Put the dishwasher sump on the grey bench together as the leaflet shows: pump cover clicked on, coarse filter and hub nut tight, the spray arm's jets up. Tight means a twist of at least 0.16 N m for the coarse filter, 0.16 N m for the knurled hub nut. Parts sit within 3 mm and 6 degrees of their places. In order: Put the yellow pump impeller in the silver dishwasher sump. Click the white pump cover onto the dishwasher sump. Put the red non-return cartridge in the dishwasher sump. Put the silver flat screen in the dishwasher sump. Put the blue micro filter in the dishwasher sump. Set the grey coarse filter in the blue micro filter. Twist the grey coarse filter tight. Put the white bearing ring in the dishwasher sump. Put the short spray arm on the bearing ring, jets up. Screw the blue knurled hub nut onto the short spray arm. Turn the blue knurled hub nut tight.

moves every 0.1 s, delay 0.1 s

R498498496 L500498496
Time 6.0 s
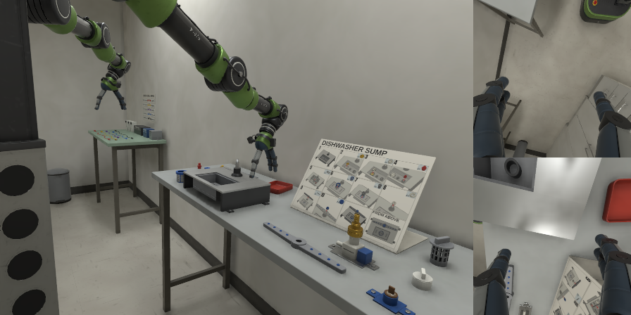C511 R529569535500600500562500579126t500425646i512574647m488574647e491482484 L334517651500600500438500421126t500575645i512426647m488426647e350440580

L502499496500501500500
L507502498501503499500
R499498497 L517508501501508498500
L530514504502513496500
R499498497 L544522506503520494500
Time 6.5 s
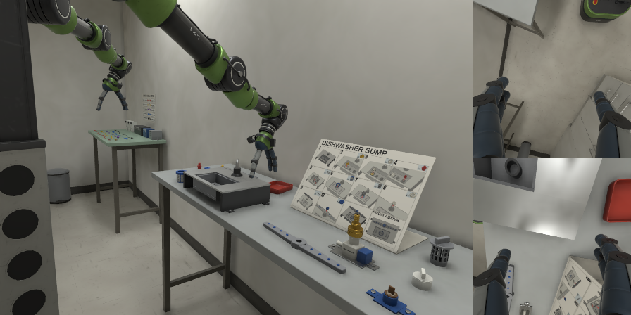C511 R529569535500600500562500579126t500425646i512574647m488574647e491482484 L337519652502600500434501425126t500575645i512426647m488426647e351442580

L558528506503526493500e529536493
L570534504504533492500e534547490
L580538499504538491500e539558484
L588541492504543491500
L593543483504548492500
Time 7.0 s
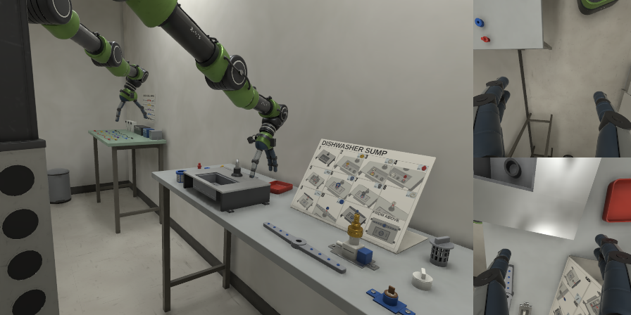C511 R529569536500600500562500579126t500425646i512574647m488574647e492481484 L364532656513599501410512458126t500575645i512426647m488426647e362459577

L595543474504551494500
L594542464505553495500
L589540455505555497500
L582537447505555499500
L573532442506554501500
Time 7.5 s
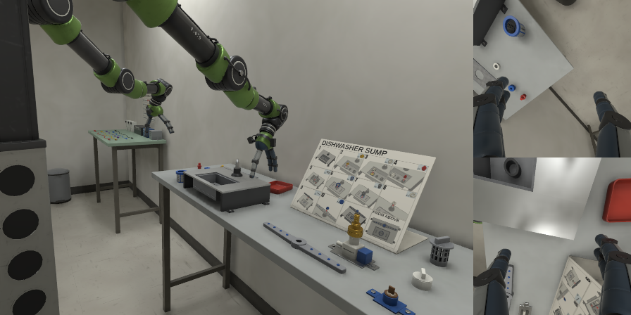C511 R529569536500600500562500579126t500425646i512574647m488574647e492481484 L405551642518598494409519537126t500575645i512426647m488426647e381491557

L563527440506551503500
L552522440507548504500
L542517442507544505500
L533513447507539506500
L526509453507534506500
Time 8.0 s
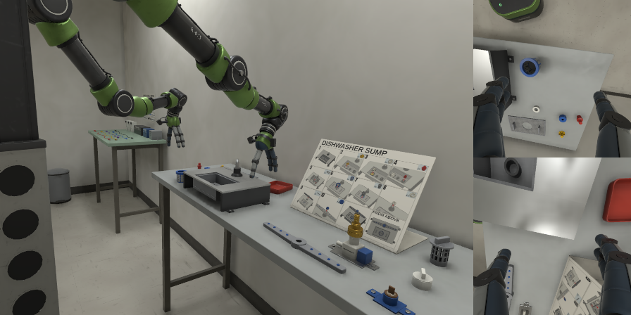C511 R529569535500600500562500579126t500425646i512574647m488574647e492481484 L427560619507600494451509587126t500575645i512426647m488426647e386511534

L519506461506528505500
L513503470505521503500
L507501479504515502500
L504500488
hold
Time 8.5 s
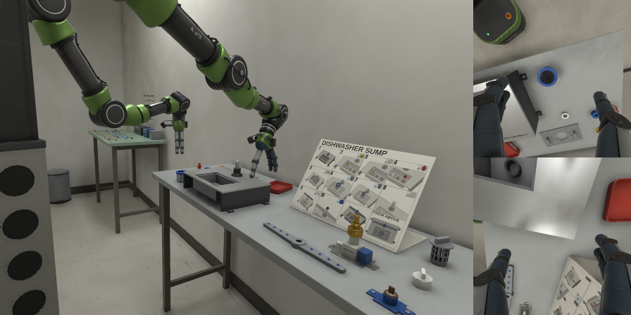C511 R529569535500600500562500579126t500425646i512574647m488574647e492481484 L433562608500600500478500598126t500575645i512426647m488426647e384518522

hold
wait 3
L499499498
L498498498
hold
L499498498
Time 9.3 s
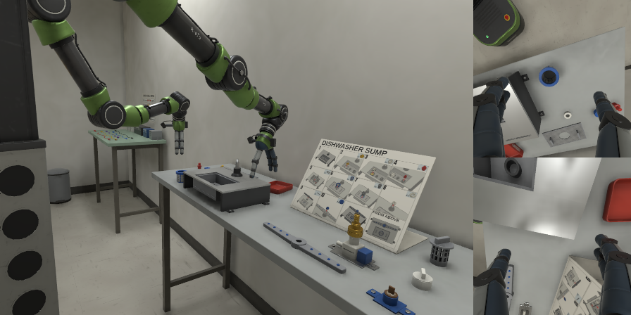C511 R529569535500600500562500579126t500425646i512574647m488574647e492481484 L433562608500600500479500598126t500575645i512426647m488426647e383518522

hold
hold
hold
R506504493504494499500t500505500i500495500m500495500 L500509500t500495500i500505500m500505500
R515509488507486499500t500512500i500488500m500488500 L500521500t500488500i500512500m500512500
R527515477513474499500 L500534500500500501500t500488500i500512500m500512500
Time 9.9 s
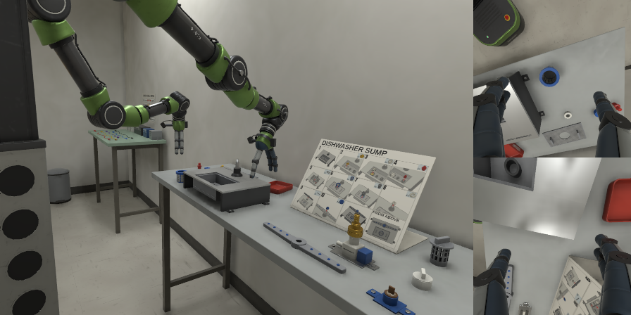C511 R530569535500600502559499581126t500428646i512571647m488571647e491485482 L433563608500600500479500598126t500572646i512429647m488429647e383518522

R535516467517464499500t500511499i500490499m500490499 L500541499t500489500i500511500m500511500
R533512454518456500500t500511499i500489499m500489499 L500538499t500489500i500511500m500511500
R527505444517453500500t500511500i500489500m500489500 L500531498t500489500i500511500m500511500
R516497435514452500500t500512500i500488500m500488500 L499520499t500489500i500511500m500511500
R506490428510454499500t500513500i500487500m500487500 L499511499t500489500i500511500m500511500
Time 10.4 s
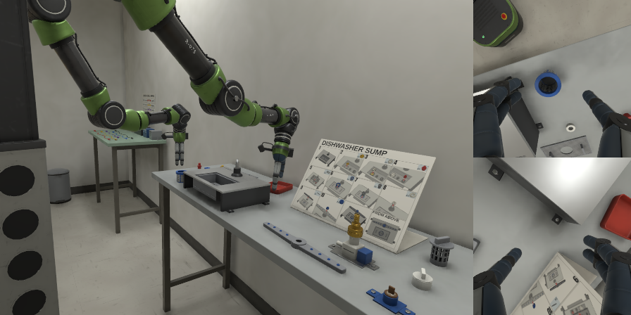C511 R543574521493597523511478597089t500446645i512553646m488553646e487506461 L433578608499600500479500598089t500554646i512447647m488447647e384518522

R496486425506458498500t500512500i500488500m500488500 Lt500489500i500511500m500511500
R489484424502462496500t500512500i500488500m500488500 Lt500489500i500511500m500511500
R484484425498467496500t500502500i500498500m500498500 Lt500489500i500512500m500512500
R481483426496471495500t500508499i500494499m500494499 Lt500488500i500512500m500512500
R479482427494475495500t500505500i500495500m500495500 Lt500496499i500503499m500503499
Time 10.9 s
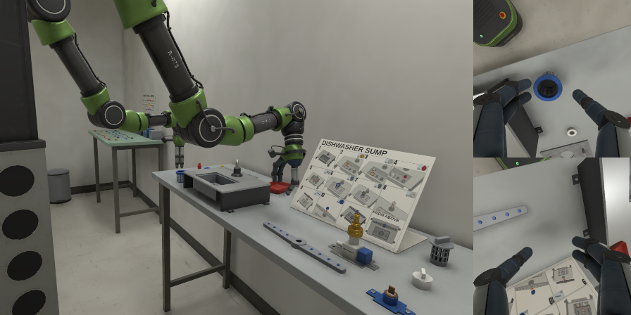C511 R541569490483596522458472586061t500460645i512539647m488539647e473522440 L433580608499600500479500598057t500538646i512464647m488464647e384518522

R476480428493479494500t500508499i500494500m500494500 Lt500499500i500501500m500501500
R474478430492482494500t500500501i500500501m500500501 Lt500496499i500503499m500503499
R472477431492485494500t500500501i500499500m500499500 Lt500487498i500510499m500510499
R470474432492488493500 Lt500497500i500503500m500503500
R469472434493490492500i500499500m500499500
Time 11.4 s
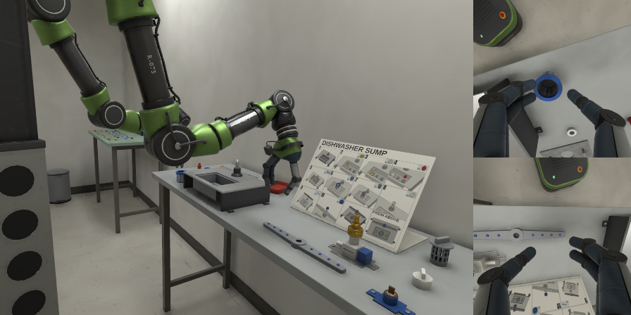C511 R534562464486598510435483574052t500465646i512535647m488535647e459528428 L433580608499600500479500598043t500530645i512470646m488470646e384518522

R469471440494492492500
R470472447495495492500
R474475458496497493500t500500499
R479479468497498495500
R486486479498499497500
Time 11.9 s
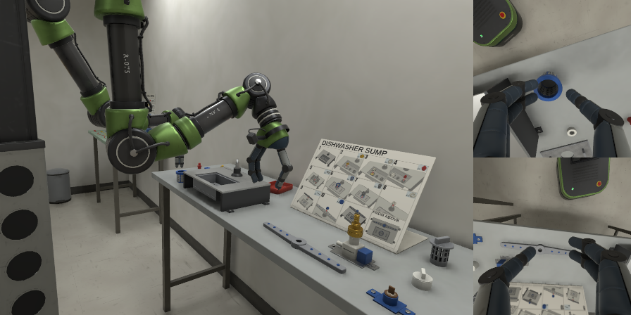C511 R522550438498600501426497567051t500466646i512534647m488534647e438530416 L433580608499600500479500598043t500531645i512470646m488470646e384518522

hold
hold
hold
hold
hold
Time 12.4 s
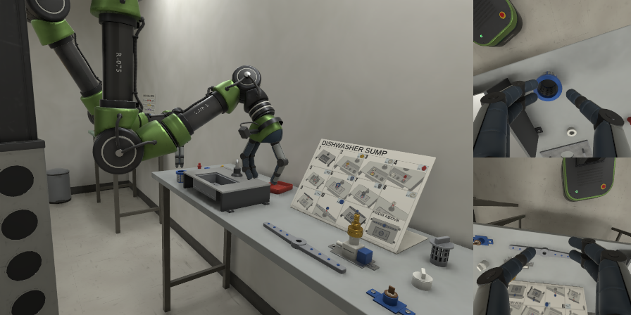C511 R519547435499600500426500567051t500466645i512534647m488534647e436530415 L433580608499600500479500598043t500531645i512470646m488470646e384518522

hold
hold
R499499499
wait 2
B501500500
B505500500
R499499499 B512501500
B520502500
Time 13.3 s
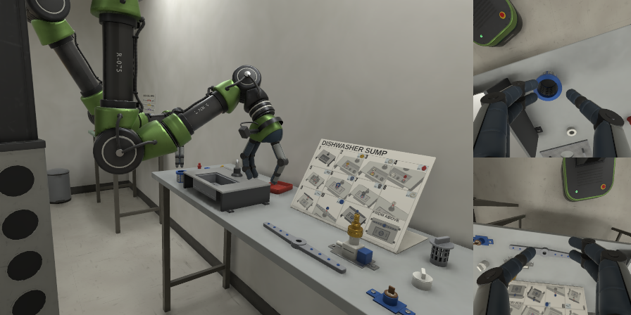C511 R520547435499600500426499567051t500466645i512534647m488534647e436530415 L433580608499600500479500598043t500531645i512470646m488470646e384518523

B527503500
B534503501
B540503501
B545504501
B550504500
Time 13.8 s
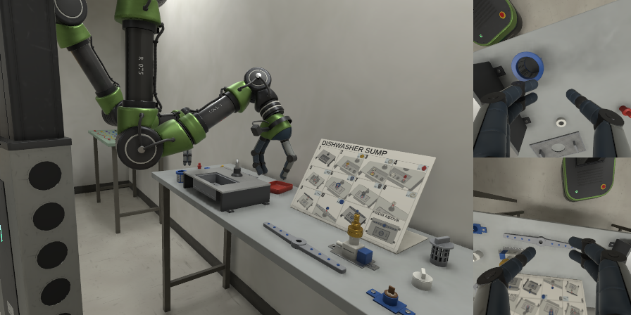C511 R530547451499600500426500567051t500466645i512534647m488534647e448530433 L443580624499600500479500598043t500531645i512470646m488470646e396518540

B553504500
B555505501
B557505501
B558505501
B557505501
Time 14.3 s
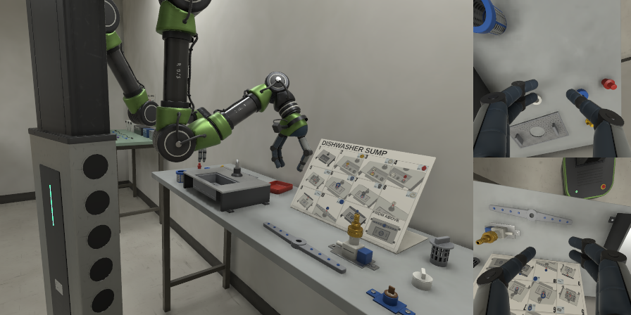C511 R546547476499600500426500567051t500466645i512534647m488534647e464530459 L459580649499600500479500598043t500531645i512470646m488470646e412518566

B555505500
B552504500
B549504501
B544503501
B539503500
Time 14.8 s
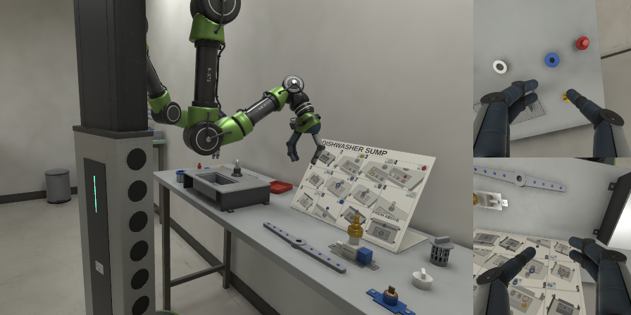C511 R560547498499600500425500567051t500466645i512534647m488534647e477530478 L473580671499600500479500598043t500531645i512470646m488470646e424518585

B532503500
B526503500
B519502500
B511501500
hold
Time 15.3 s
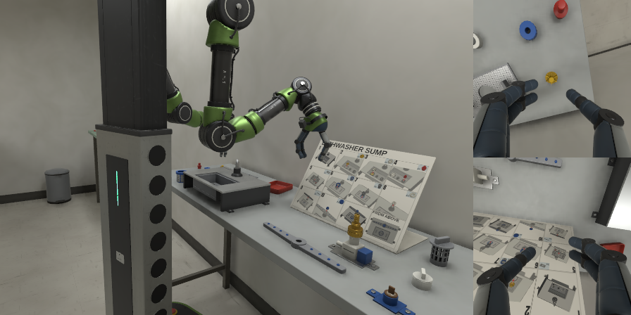C511 R570547513499600500425500567051t500466645i512534647m488534647e486530493 L482580686499600500479500598043t500531645i512470646m488470646e433518599

hold
L499510496500498500500
L500524496500496500500
L500535496500494499500
L500538497500494499500
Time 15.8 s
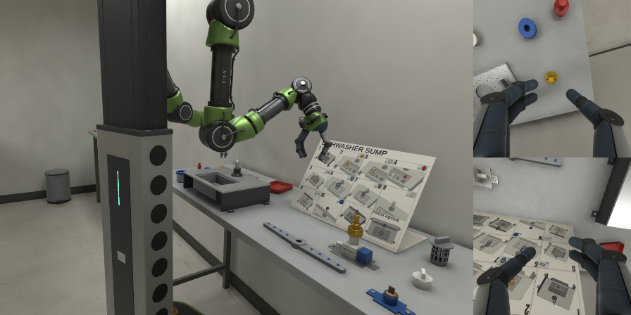C511 R569547512499600500425499567051t500466645i512534647m488534647e486530493 L482584684499600500476500597043t500531645i512470646m488470646e434517600

L500533497
L499527497
L499520497501499500500
L498516498
L499510499
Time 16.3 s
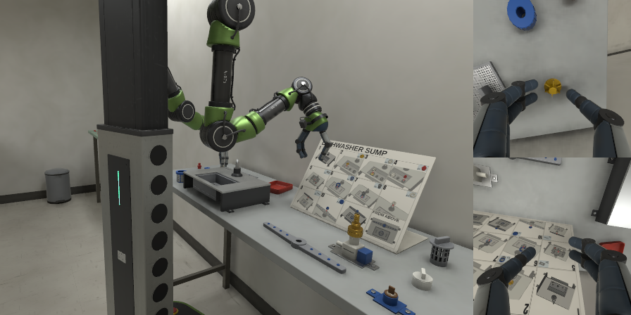C511 R570547513499600500425500567051t500466645i512534647m488534647e486530493 L482596684500600500472500596043t500531645i512470646m488470646e436516602

hold
hold
hold
hold
hold
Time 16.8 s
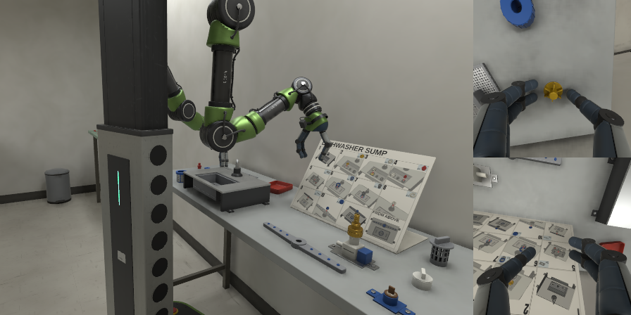C511 R570547513499600500425500567051t500466645i512534647m488534647e486530493 L482599684500600500471500596043t500531645i512470646m488470646e436516602

hold
L499500500
hold
hold
L499499500
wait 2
L500499500t500495500i500505500m500505500
L500499501
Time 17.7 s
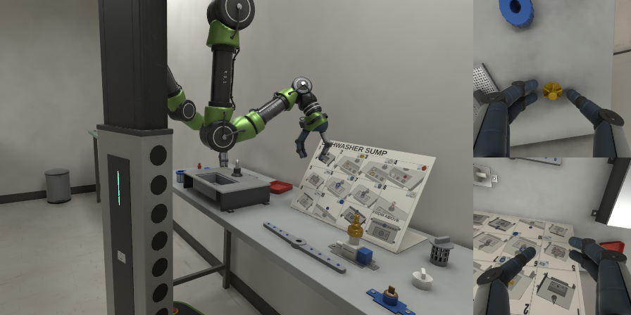C511 R570547513499600500425500567051t500466645i512534647m488534647e486530493 L482599684500600500471500596043t500531645i512470646m488470646e437516602

Lt500495500
Lt500495500i500505500m500505500
Lt500495500i500505500m500505500
Lt500495500
Lt500495500i500505500m500505500
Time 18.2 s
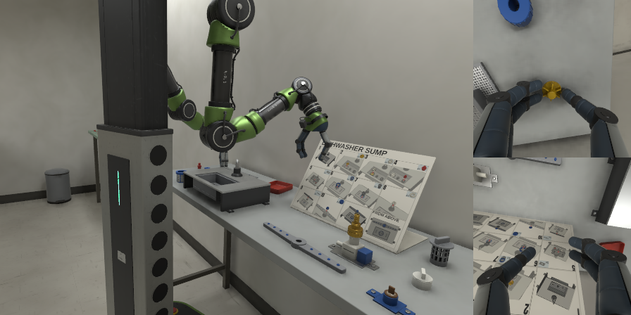C511 R570547513499600500425500567051t500466645i512534647m488534647e486530493 L482599684500600500471500596028t500523645i512478646m488478646e437515603

Lt500495500i500505500m500505500
Lt500495500m500505500
Lt500499500i500501500m500501500
Lt500497498i500502499m500502499
Lt500493497i500505498m500505498
Lt500491497i500506498m500506498
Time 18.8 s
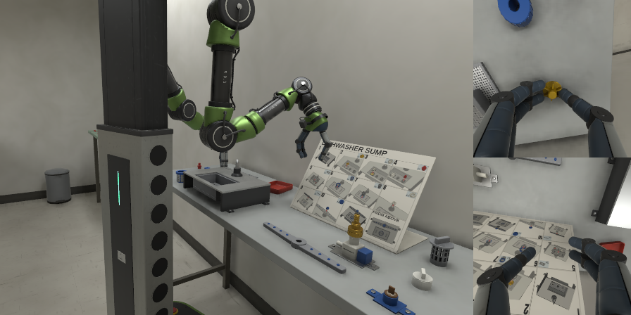C511 R570547513499600500425499567051t500466645i512534647m488534647e486530493 L482599684500600500471500596020t500519646i512481647m488481647e437515603

L500498499
L501491495500502499500i500506498m500506498
L504483488500506499500
L509476475500513500500
L514472462500520500500
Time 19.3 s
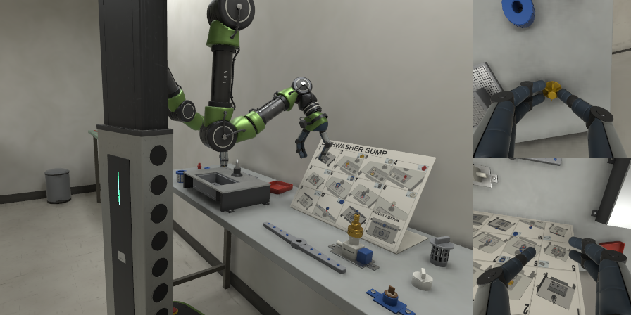C511 R570547513499600500425500567051t500466645i512534647m488534647e486530493 L483596683500600500475500597018t500517645i512482646m488482646e435518599

L519470450500526500500
L522469442500530500500
L525469437500533500500
L526470436500534500500
L526471436499534500500
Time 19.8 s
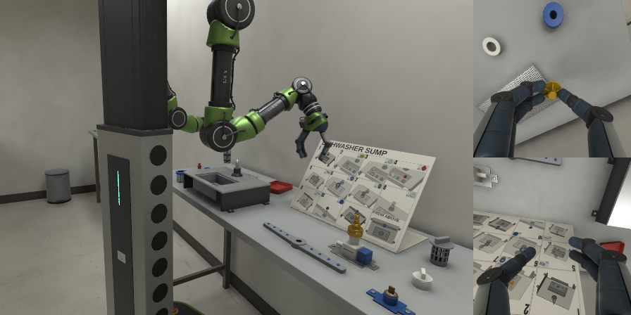C511 R570547513499600500425500567051t500466645i512534647m488534647e486530493 L492584662500600501513499599018t500517645i512482646m488482646e427525583

L525472436499534500500
L523474441499531500500
L520476447499528500500
L516481458499522500500
L512486468499517499500
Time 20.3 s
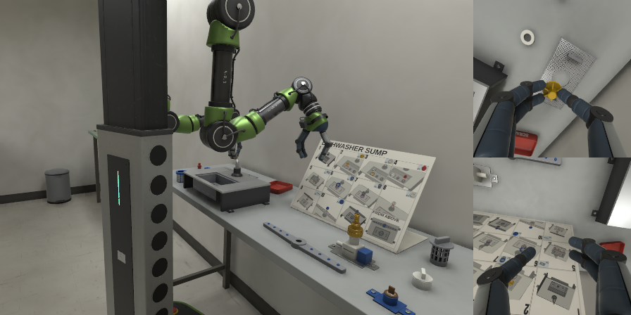C511 R570547513499600500425499567051t500466645i512534647m488534647e486530493 L502573638500600501554500584018t500517645i512482646m488482646e422528574

L508491481499511499500
L503496490
hold
hold
hold
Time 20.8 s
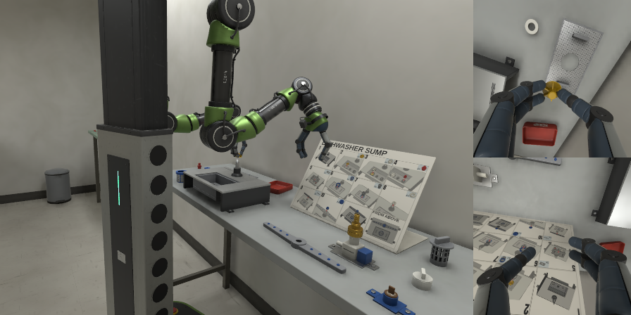C511 R570547513499600500425499567051t500466645i512534647m488534647e486530493 L505570632500600500564500577018t500517645i512482646m488482646e421528573

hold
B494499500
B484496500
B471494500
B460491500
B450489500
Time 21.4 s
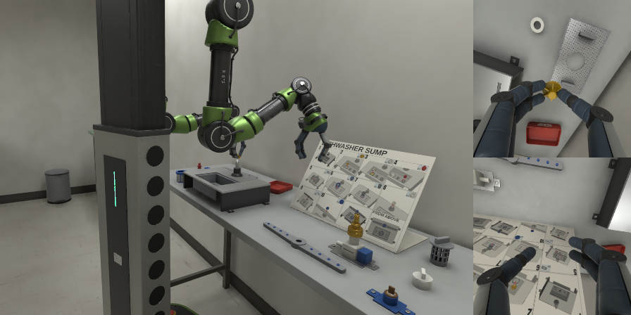C511 R567547508499600499425500567051t500466645i512534647m488534647e483530487 L503571627500600499564500577018t500517645i512482646m488482646e418528567

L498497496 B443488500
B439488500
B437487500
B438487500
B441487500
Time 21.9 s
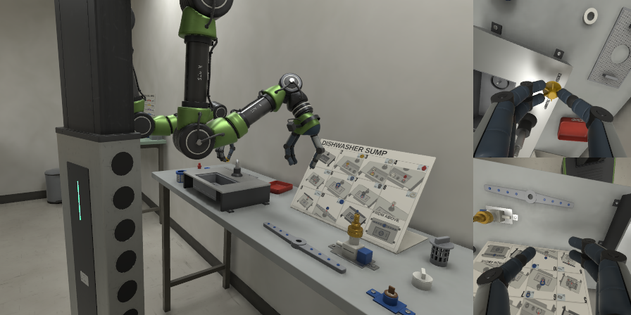C511 R553547478499600500425499567051t500466645i512534647m488534647e470530458 L489570597501600500564500577018t500517645i512482646m488482646e405528539

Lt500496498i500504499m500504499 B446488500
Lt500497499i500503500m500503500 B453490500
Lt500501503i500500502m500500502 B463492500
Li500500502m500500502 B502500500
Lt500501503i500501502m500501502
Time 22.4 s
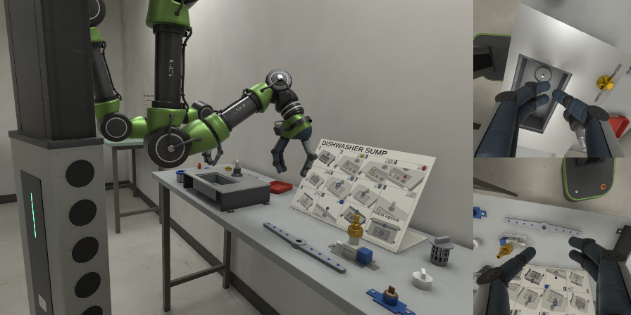C511 R541547452500600501425499567051t500466645i512534647m488534647e458530433 L476570571501600500564499577003t500509643i512489645m488489645e393528513

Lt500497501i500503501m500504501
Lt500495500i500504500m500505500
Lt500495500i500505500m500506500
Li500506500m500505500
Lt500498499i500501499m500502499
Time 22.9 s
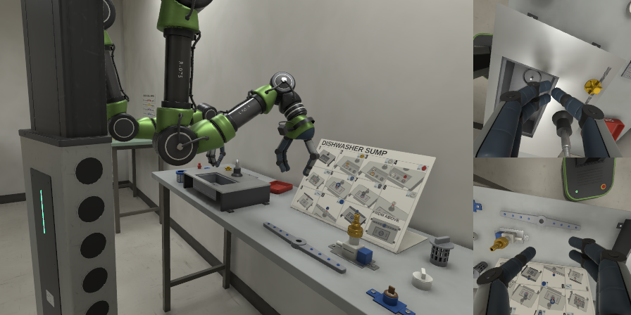C511 R544547459499600499425500567051t500466645i512534647m488534647e459530437 L480571578500600499564500577000t500506646i512492647m488493647e394528517

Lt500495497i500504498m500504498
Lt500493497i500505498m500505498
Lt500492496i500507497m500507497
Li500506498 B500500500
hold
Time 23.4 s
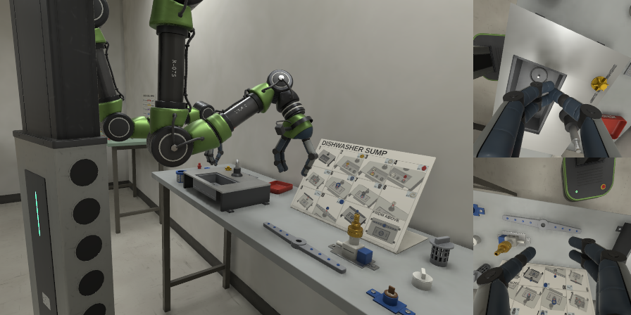C511 R543547458499600500425499567051t500466645i512534647m488534647e460530437 L479571576500600500564500577000t500503644i512495646m488496646e395528517

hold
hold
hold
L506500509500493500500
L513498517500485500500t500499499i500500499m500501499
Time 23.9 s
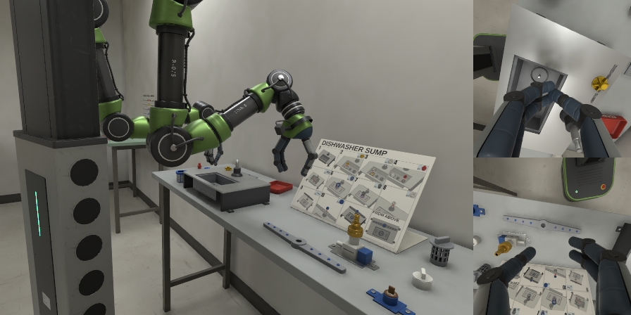C511 R543547456499600500425499567051t500466645i512534647m488534647e460530437 L478570575501600500564500577000t500503644i512496646m488496646e395528517

L521495528500475500500t500513501i500488501m500488501
L527494535500467500500t500520501i500478501m500478501
L530494539500463500500t500524502i500479501m500479501
L529497538501463500500t500519501i500483500m500483500
L523502531501470500500t500511500
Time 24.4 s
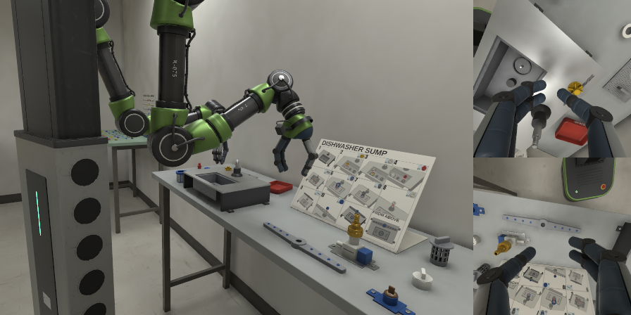C511 R543547457499600500425499567051t500466645i512534647m488534647e459530437 L488569588500600499529501596030t500524646i512476647m488477647e411522527

L516507522501479500500
L508507512501488500500
hold
hold
hold
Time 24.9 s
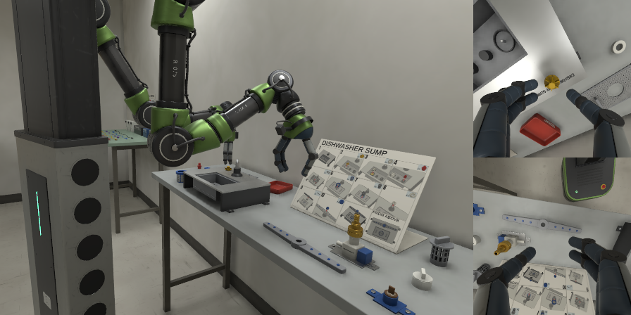C511 R543547457499600500425499567051t500466645i512534647m488534647e459530437 L493571595500600500506500600044t500531645i512470646m488470647e419517532

hold
hold
L499506500
L499513500500501500500
L499517499
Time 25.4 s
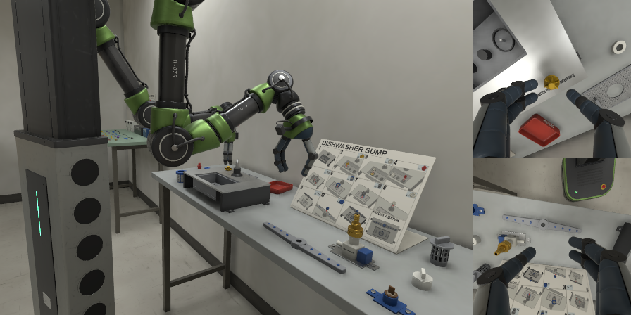C511 R543547457499600500425499567051t500466645i512534647m488534647e459530437 L493573595500600500506500600044t500531645i512470646m488470647e419517532

L499517499
L499515499
L499513499500500500500
hold
L499504500
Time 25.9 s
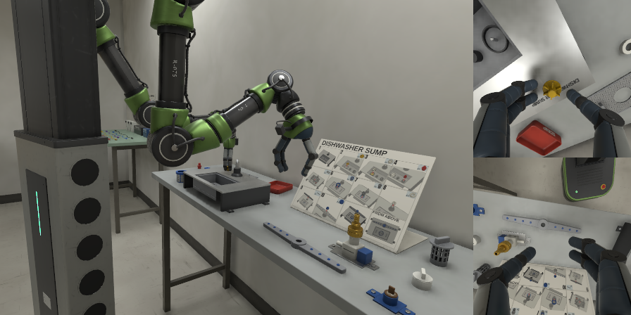C511 R543547457499600500425499567051t500466645i512534647m488534647e459530437 L493579595500600500506500600044t500531645i512470646m488470647e419517532

hold
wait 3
Lt500496500i500504500m500504500
Lt500495500i500505500m500505500
hold
Lt500495500i500505500m500505500
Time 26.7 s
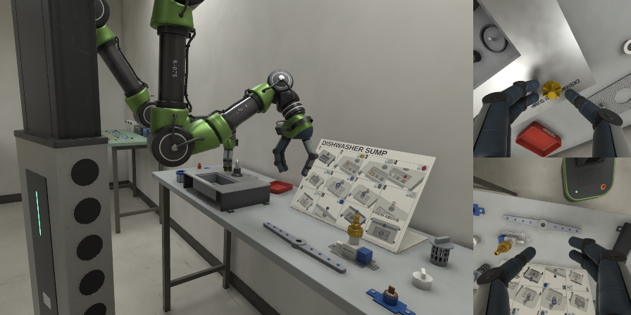C511 R543547457499600500425499567051t500466645i512534647m488534647e459530437 L493579595500600500506500600037t500528645i512473646m488473646e419517532

Lt500495500i500505500m500505500
hold
Lt500495500i500505500m500505500
Lt500495500i500505500m500505500
hold
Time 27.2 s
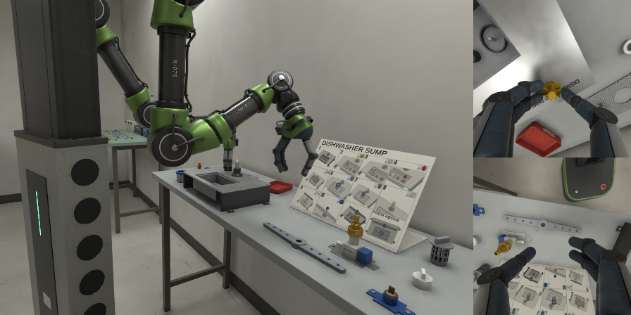C511 R543547457499600500425499567051t500466645i512534647m488534647e459530437 L493579595500600500506500600024t500521645i512480646m488480646e419517532

Lt500495500i500505500m500505500
Lt500495500i500499500m500499500
Lt500498499i500502499m500502499
Lt500495497i500504498m500504498
Lt500493496i500508497m500508497
L498499499i500507498m500507498
L495492495500504500500t500493498
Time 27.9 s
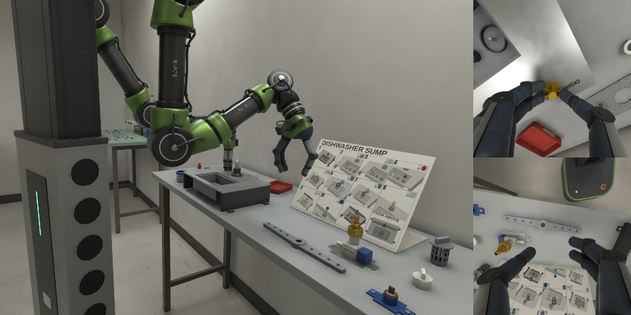C511 R543547457499600500425499567051t500466645i512534647m488534647e459530437 L493580595500600500506500600018t500518644i512482646m488482646e419517532

L490484488500509500500
L481480474500519500500
L471482461500528500500
L462487449500537500500
L457494443500541500500
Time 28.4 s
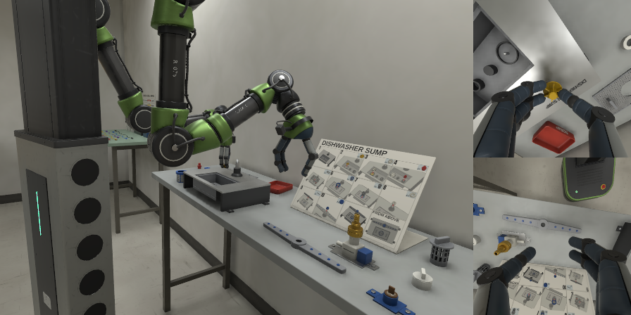C511 R543547457499600500425499567051t500466645i512534647m488534647e459530436 L489575589500600500523500597018t500518644i512483646m488483646e411522526

L460507447500539500500
L467519457500532500500
L479527472499521500500
L488528485499511500500
L495520494
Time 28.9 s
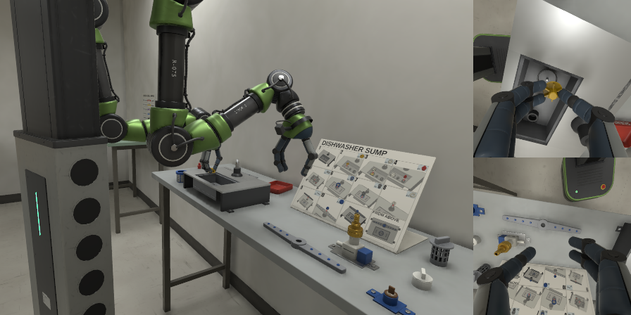C511 R543547457499600500425499567051t500466645i512534647m488534647e460530437 L475578569499600501566500575018t500518644i512483646m488483646e389529513

hold
hold
hold
hold
L499500499
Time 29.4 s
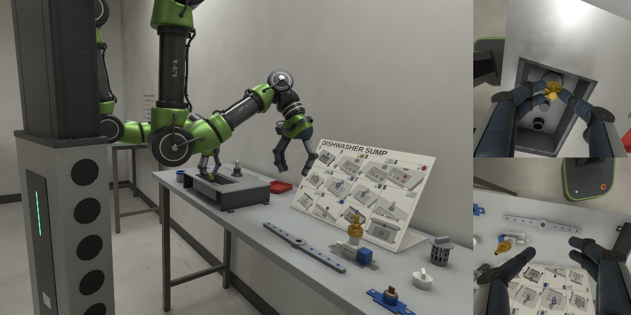C511 R543547457499600500425499567051t500466645i512534647m488534647e460530437 L474583568499600500569500573018t500518644i512483646m488483646e387529512

L499502499500500499500
L499505499
L498508499501501499500
L498511499
L498512499
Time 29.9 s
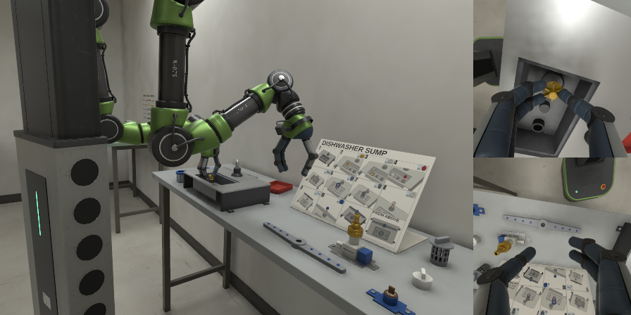C511 R543547457499600500425499567051t500466645i512534647m488534647e460530437 L474584568500600500569500573018t500518644i512483646m488483646e387529512

L499511499
L500509500
L500508500
L499506500
hold
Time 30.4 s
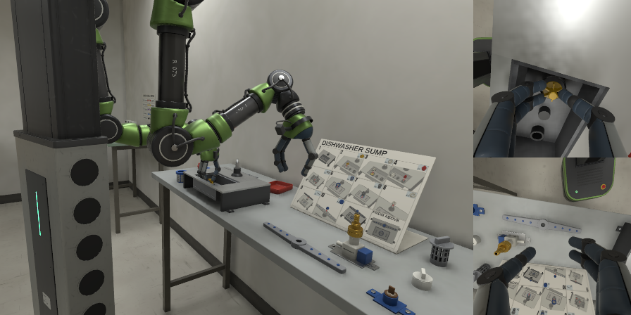C511 R543547457499600500425499567051t500466645i512534647m488534647e460530437 L474589568500600501569499572018t500518644i512483646m488483646e387529512

hold
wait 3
L499499499t500497499i500503499m500503499
Lt500499500i500500501m500500501
Lt500502500i500498500m500498500
Lt500502500i500497500m500497500
